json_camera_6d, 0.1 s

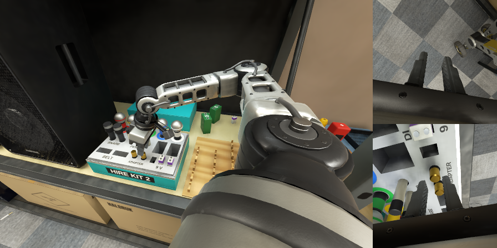R -157 90 517, -25 74 62, -22 58 -78, 26. L -410 429 -90, -7 63 78, 97 -15 20, 26. Base. Head -58 37. Camera 1342, 0 -80 -60
{"right": {"position": [-0.157, 0.090, 0.517], "rotation": [0.942, 0.336, -0.016, -0.222, 0.584, -0.781], "gripper": 0.026}, "left": {"position": [-0.410, 0.429, -0.090], "rotation": [-0.246, -0.763, 0.597, 0.967, -0.152, 0.205], "gripper": 0.026}, "base": [0.000, 0.000, 0.000], "head": [-1.017, 0.638]}

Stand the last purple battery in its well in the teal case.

{"right": {"position": [-0.148, 0.058, 0.505], "rotation": [0.925, 0.375, -0.054, -0.287, 0.601, -0.746], "gripper": 0.033}, "left": {"position": [-0.410, 0.429, -0.091], "rotation": [-0.246, -0.763, 0.598, 0.967, -0.153, 0.203], "gripper": 0.026}, "base": [0.000, 0.000, 0.000], "head": [-1.015, 0.637]}
